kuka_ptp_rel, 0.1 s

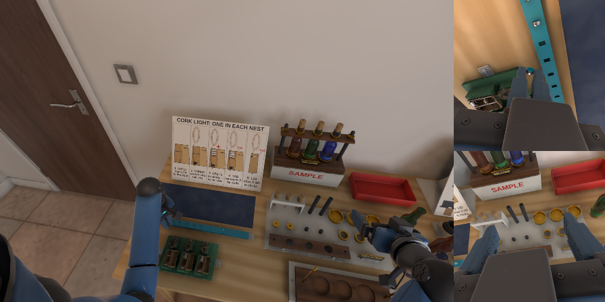R joints 31 -12 145 25 -83 -22, 452 -328 303, 82 0 -57, 0 -100 0, 94. L joints 16 4 99 3 -105 45, 440 308 58, -2 -5 -100, 87 -49 1, 11. Torso joints 742. Base. Camera 109 14 866, 67 12 -73, 18 -98 0

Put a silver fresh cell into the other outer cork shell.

L: PTP_REL {A1 -0.73, A2 -1.95, A3 2.30, A4 -0.06, A5 0.18, A6 -8.61}
L: GRIP(9.8)
